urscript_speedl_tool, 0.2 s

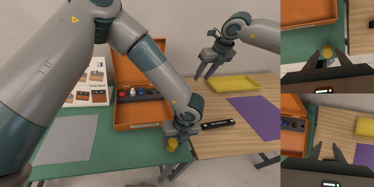R 325 353 490, -2 98 20, 99 0 10, 47. L 143 514 208, -1 100 0, 99 1 11, 70. Base. Head 0 44. Camera 562, 0 69 72, 100 0 0

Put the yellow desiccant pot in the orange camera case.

speedl(in_tool([0.000, 0.000, 0.000, 0.00, 0.00, 0.00]), a=5) # right
rq_move(162) # right
speedl(in_tool([0.000, 0.000, 0.000, -0.02, -0.01, 0.00]), a=5) # left
rq_move(116) # left
set_base([0.000, 0.000, 0.00])
set_head([0.00, 0.00])
